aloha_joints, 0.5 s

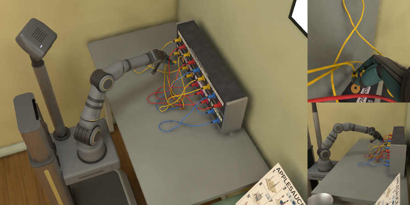R joints -44 31 -24 77 45 31 -111, 600 291 62, 72 -12 -68, 0 98 -17, 3, tips 12 28 104, 13 49 105, 6 37 54. Torso joints 389. Base. Camera 9 -1135 1580, 20 61 -77, 94 -34 -2
[-0.768, 0.539, -0.426, 1.347, 0.783, 0.545, -1.946, 0.03, 0.012, 0.028, 0.104, 0.013, 0.049, 0.105, 0.006, 0.037, 0.054, 0.389, 0.000, 0.000, 0.000]

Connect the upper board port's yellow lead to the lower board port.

[-0.787, 0.597, -0.473, 1.262, 0.742, 0.578, -1.828, 0.00, 0.014, 0.041, 0.100, 0.015, 0.035, 0.100, 0.006, 0.037, 0.053, 0.389, 0.000, 0.000, 0.000]
